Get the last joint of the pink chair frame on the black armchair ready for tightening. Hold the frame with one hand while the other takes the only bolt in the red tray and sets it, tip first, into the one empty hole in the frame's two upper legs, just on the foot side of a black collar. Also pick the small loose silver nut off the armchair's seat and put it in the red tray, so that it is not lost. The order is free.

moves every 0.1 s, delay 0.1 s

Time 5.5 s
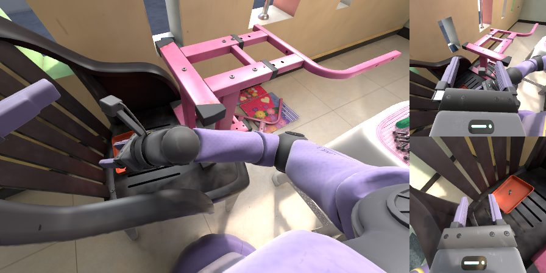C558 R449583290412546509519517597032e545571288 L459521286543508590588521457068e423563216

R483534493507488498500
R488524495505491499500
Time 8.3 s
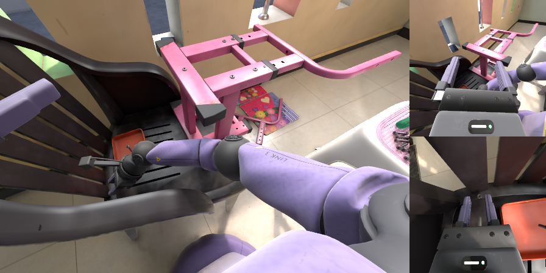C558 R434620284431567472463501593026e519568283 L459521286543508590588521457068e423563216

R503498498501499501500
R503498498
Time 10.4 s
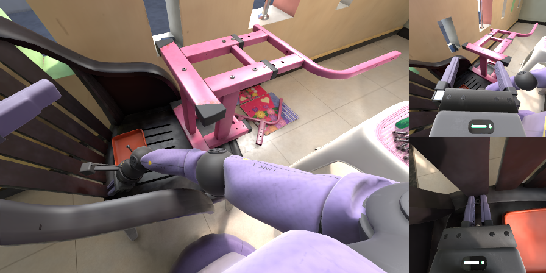C558 R431626283431567472463501593010e510568276 L459521286543508590588521457068e423563216

hold
R505498497500500499500
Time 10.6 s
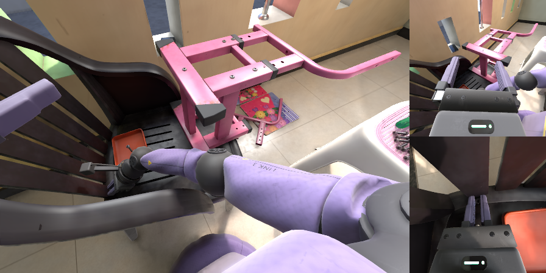C558 R431626283430567473464500593009e511568277 L459521287543508590588521457068e423563216

hold
hold
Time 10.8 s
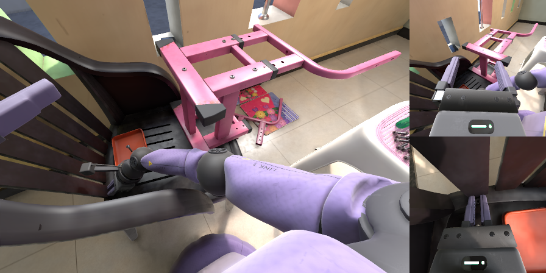C558 R431626283431567473464501593009e511568277 L459521286543508590588521457068e423563216

R507485501501502500500
R510475505501504500500
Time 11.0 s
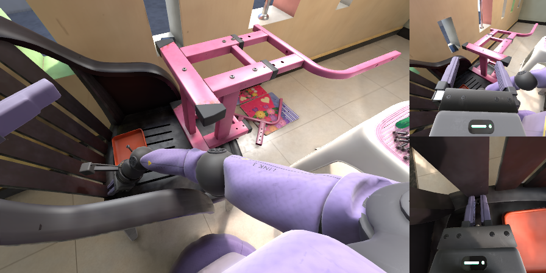C558 R431626283431567473464501593009e513568279 L459522287543508590588521457068e423563216

R512477512500509500500
R513484520500515500500
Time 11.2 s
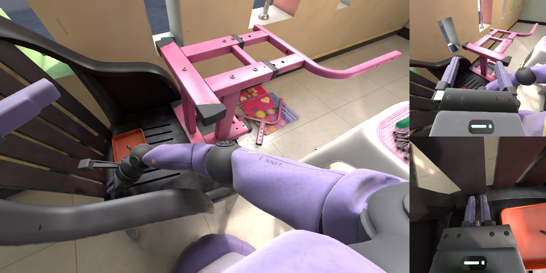C558 R433623286429567478470500595009e519570283 L459524286544508589587521455068e422566216

R514489523500518501500
R514492523500519502500
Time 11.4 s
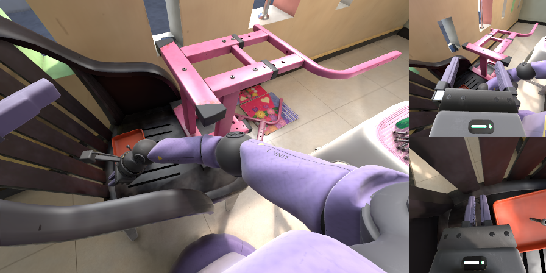C558 R435617291427567486481500598009e524566287 L459521286543508590588521457068e423563216

R513493524500519501500
R513494524500519501500
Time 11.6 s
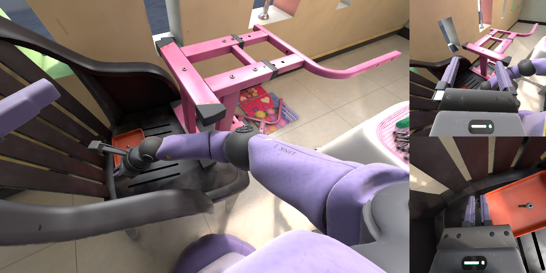C558 R438616297425566496495500600009e527567288 L459521286543508590588521457068e423563216

R513496523500519501500
R513499523500518501500
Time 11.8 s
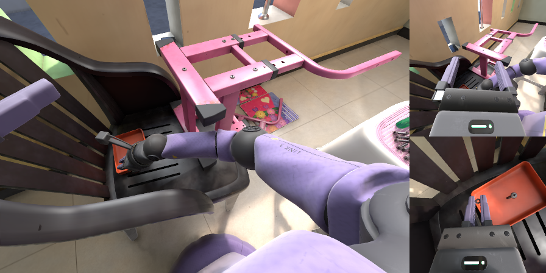C558 R440615303425566507510500600009e530569288 L459521286543508590588521457068e423563216

R511509518500515501500
R509520513500511501500
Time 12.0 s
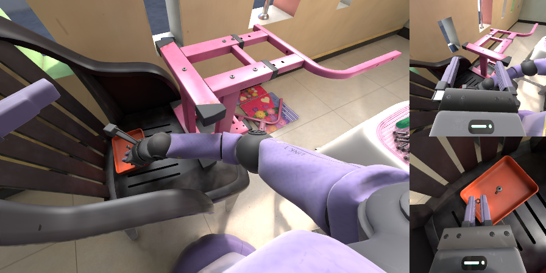C558 R442616309426565517523500597009e531571286 L459521286543508590588521457068e423563216

R505520505500506500500
R503515499
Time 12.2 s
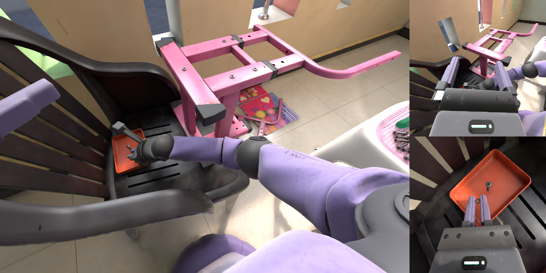C558 R444621312427565522529500596009e530572284 L459521286543508590588521457068e423563216

R502509497
R502504496500499500511
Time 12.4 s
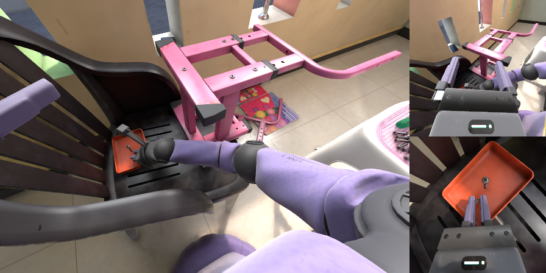C558 R444624312428565523530500595009e529573283 L459521286543508590588521457068e423563216

R502500496
R502498496500500500500
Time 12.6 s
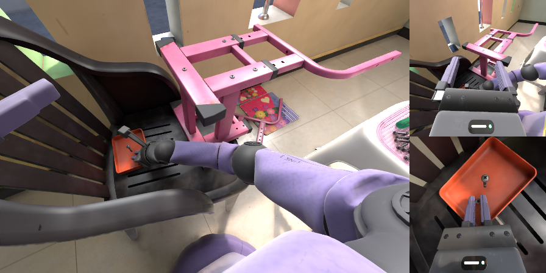C558 R444625312427565522530500596013e528572283 L459521286543508590588521457068e423563216

hold
hold
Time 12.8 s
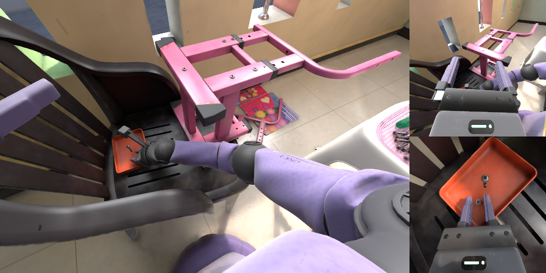C558 R444624312427565523530500595020e529572283 L459521286543508590588521457068e423563216

hold
R502488499500500502500
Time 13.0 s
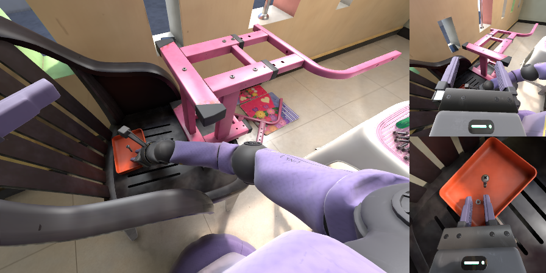C558 R444624312427565523530500595020e529572283 L459521286543508590588521457068e423563216

R501478502501500503506
R499479506502500505500
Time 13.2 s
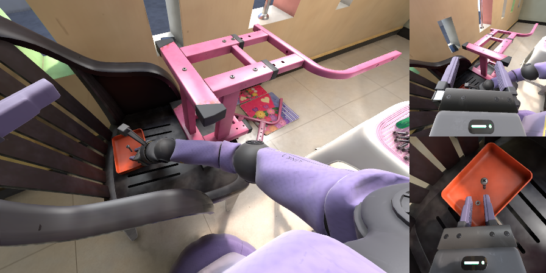C558 R444620313426563523530500595020e530572284 L459521286543508590588521457068e423563216

R495485509502499507504
R493493506501499505500
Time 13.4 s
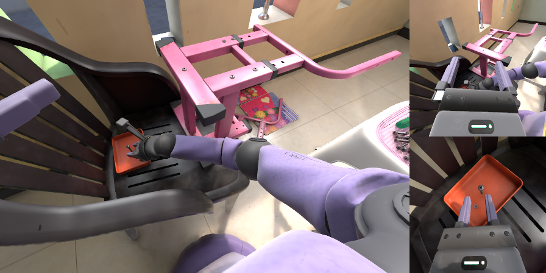C558 R442617316423559524530500596026e530571286 L459521286543508590588521457068e423563216

R493499501500500502496
R494502498
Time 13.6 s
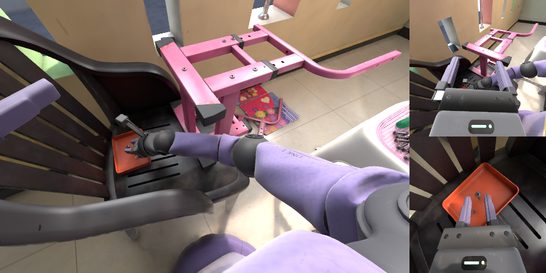C558 R439617317422557524530501596022e527569286 L459521286543508590588521457068e423563216

R495502497
R498499497
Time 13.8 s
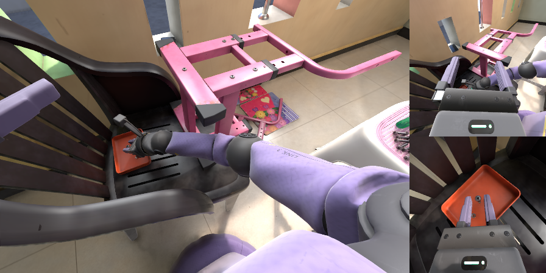C558 R438618318422557524529501596022e524568286 L459521286543508590588521457068e423563216

hold
R503497494500499500500
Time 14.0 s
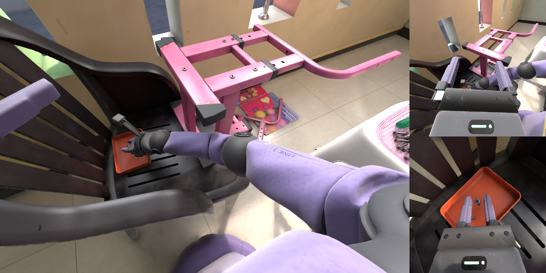C558 R438621318422557525531501595022e523570284 L459524286544508589587521455068e422566216

hold
hold
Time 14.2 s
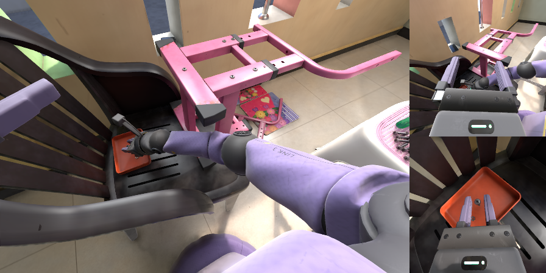C558 R437618318422557523529501596022e523567286 L459521286543508590588521457068e423563216

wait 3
R504496493
hold
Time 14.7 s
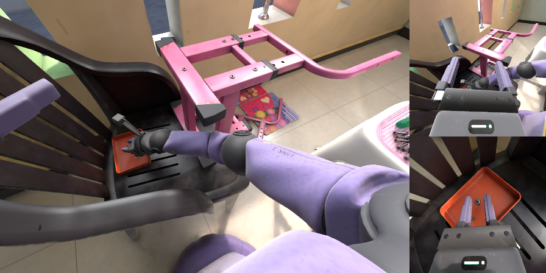C558 R438620318422557525530501595022e523570284 L459524286544508589587521455068e422566216

hold
R504497494
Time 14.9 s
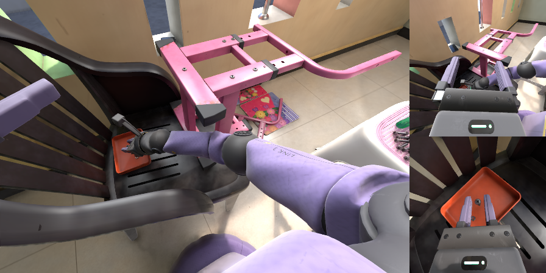C558 R438620318422557525530501595022e523570284 L459524286544508589587521455068e422566216

hold
hold
R504497494500500500497
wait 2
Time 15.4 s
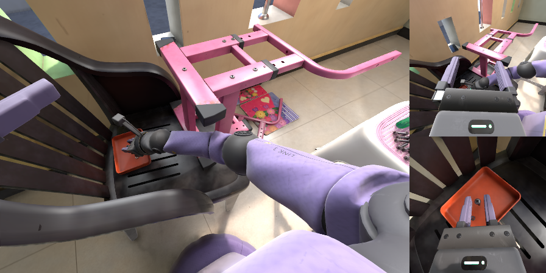C558 R438620318422557525531501595019e523570284 L459524286544508589587521455068e422566216

R503497493500500500497
hold
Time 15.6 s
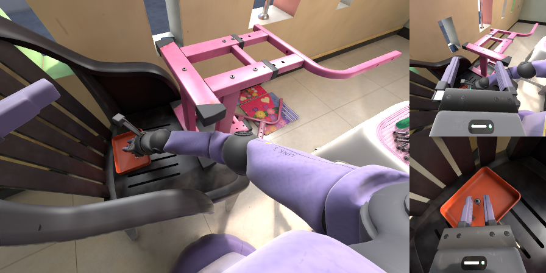C558 R438621318422557525531501595016e523570284 L459524286544508589587521455068e422566216

R503497494500500500497
hold
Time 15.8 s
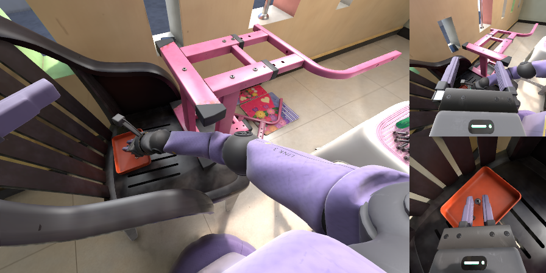C558 R438621318422558525531501595013e523570284 L459524286544508589587521455068e422566216

R504497494500500500497
hold
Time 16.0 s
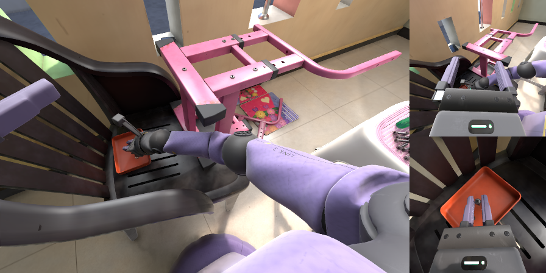C558 R438621318422557525531501595012e523570284 L459524286544508589587521455068e422566216

R504497494500500500497
hold
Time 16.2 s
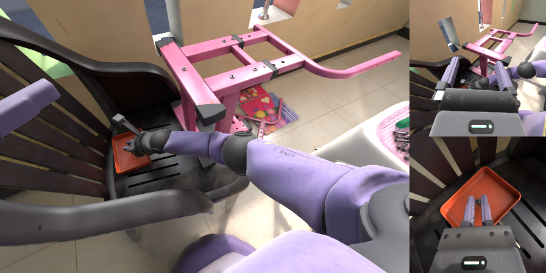C558 R438621318422558525531500595011e523570284 L459524286544508589587521455068e422566216

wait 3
R504490493
R505483493
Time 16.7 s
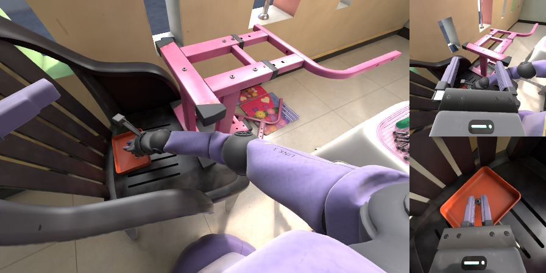C558 R438618318422558523529500596011e525568286 L459521286543508590588521457068e423563216

R504484494e504496505
R503488495500500500500e500495505
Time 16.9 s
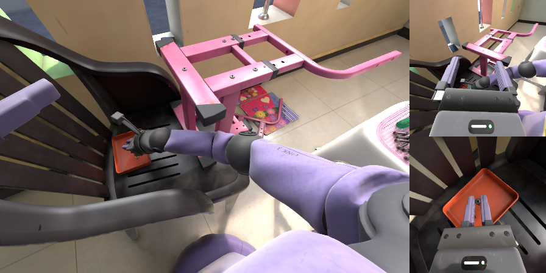C558 R439616318422558525531500595011e527570285 L459524286544508589587521455068e422566216

R503492495e498496503
R503495495
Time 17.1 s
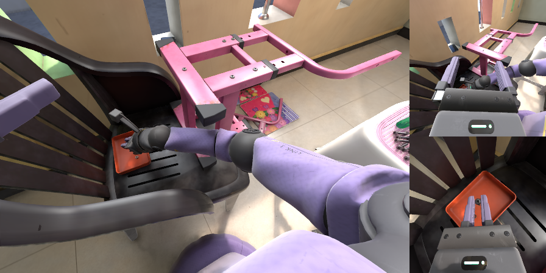C558 R439614318422558525531500595011e528570286 L459524286544508589587521455068e422566216

hold
hold
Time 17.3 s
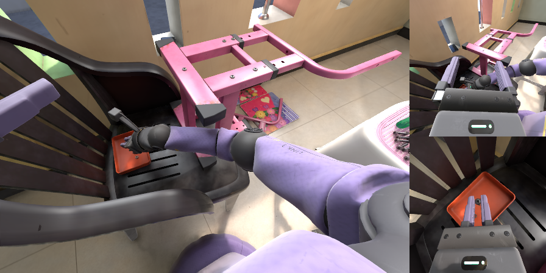C558 R439614317422558525531500595011e528570286 L459524286544508589587521455068e422565216

R502499496
hold
R502498494500500501500
